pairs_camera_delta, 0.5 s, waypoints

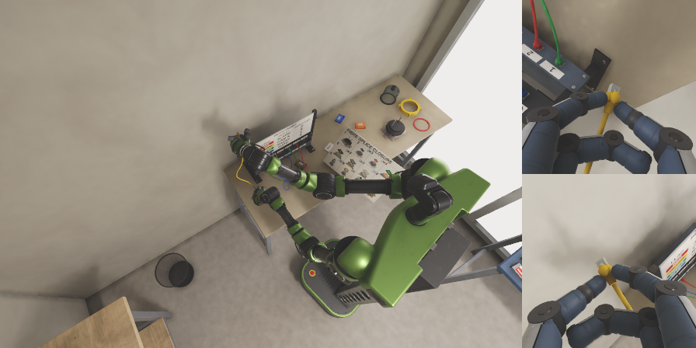R -105 -168 1313, -16 -43 89, 94 20 26, 0, tips 0 -12 146, 12 11 147, -12 -22 98. L -25 99 1704, -16 -31 94, -58 80 16, 0, tips 0 14 146, 12 -10 144, -12 22 97. Base. Camera 2552, -5 -44 -89

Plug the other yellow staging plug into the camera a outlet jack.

R: position x=+0 y=+0 z=+0 thumb thumb_x=+0 thumb_y=+12 thumb_z=-4 index index_x=+0 index_y=-18 index_z=-8 middle middle_x=+0 middle_y=+0 middle_z=-1 | L: grip=+1 thumb thumb_x=+0 thumb_y=-15 thumb_z=-5 index index_x=+0 index_y=+16 index_z=-9 middle middle_x=+0 middle_y=+0 middle_z=+0 | base forward=+0 left=+0 turn_left=+0.0
